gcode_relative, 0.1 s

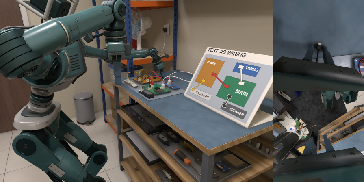R 314 -324 243, 0 0 -100, 0 100 0, 33. L 652 443 15, 41 2 -91, 5 -100 0, 30. Base. Camera 316 -963 424, 8 94 -33, 99 -10 -4

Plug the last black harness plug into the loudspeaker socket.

T2 G91 G1 X0.0 Y0.0 Z0.0 A0.0 B0.0 C0.0 S30.7
